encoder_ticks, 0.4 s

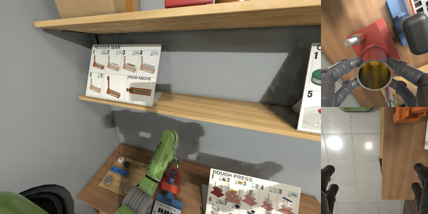R joints 70 -17 81 52 114 155 41, 219 -582 233, 0 0 -100, 100 3 0, 126, tips 18 -74 147, 18 74 147, -18 74 147, -18 -74 147. L joints -10 6 45 64 114 154 98, 539 116 193, 0 0 -100, -89 45 0, 38, tips 19 27 146, 18 -27 146, -18 -27 146, -18 27 146. Torso joints 763. Base. Camera 119 27 876, 82 28 -49, 32 -95 0
2849,1852,2968,2639,3340,3817,2519,126,18,-74,147,18,74,147,-18,74,147,-18,-74,147,1933,2119,2565,2774,3348,3805,3161,38,19,27,146,18,-27,146,-18,-27,146,-18,27,146,763,0,0,2048

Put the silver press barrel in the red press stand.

2848,1852,2968,2639,3339,3817,2519,126,18,-74,147,18,74,147,-18,74,147,-18,-74,147,1934,2119,2559,2780,3353,3801,3164,45,19,32,146,18,-31,146,-18,-32,146,-18,32,146,763,0,0,2048
